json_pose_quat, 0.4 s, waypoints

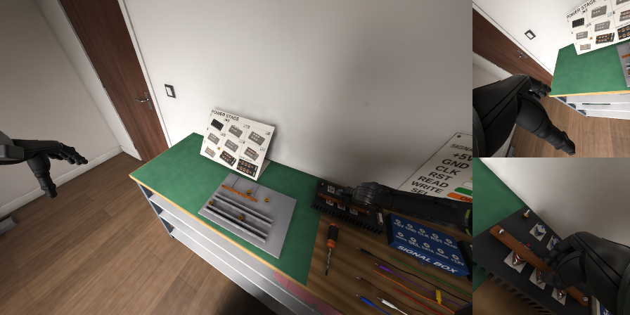R 466 -524 70, 0 -1 -100, 80 -60 0, 8, tips 13 28 104, 21 49 105, 5 49 105, -9 36 47, -18 36 42. L 425 331 404, 0 0 -100, -100 0 0, 81, tips 13 10 103, 18 -89 104, 3 -90 105, -11 -90 102, -24 -88 86. Base. Camera 136 -11 664, 75 -10 -65, -13 -99 0
{"right": {"position": [0.466, -0.524, 0.070], "rotation": [0.002, 0.893, 0.449, -0.002], "gripper": 0.008, "thumb": [0.013, 0.028, 0.104], "index": [0.021, 0.049, 0.105], "middle": [0.005, 0.049, 0.105], "ring": [-0.009, 0.036, 0.047], "little": [-0.018, 0.036, 0.042]}, "left": {"position": [0.425, 0.331, 0.404], "rotation": [0.001, 0.707, -0.707, -0.001], "gripper": 0.081, "thumb": [0.013, 0.010, 0.103], "index": [0.018, -0.089, 0.104], "middle": [0.003, -0.090, 0.105], "ring": [-0.011, -0.090, 0.102], "little": [-0.024, -0.088, 0.086]}, "base": [0.000, 0.000, 0.000]}

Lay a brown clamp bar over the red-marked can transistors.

{"right": {"position": [0.466, -0.525, 0.070], "gripper": 0.015, "thumb": [0.013, 0.024, 0.104], "index": [0.021, 0.053, 0.105], "middle": [0.005, 0.053, 0.105]}}
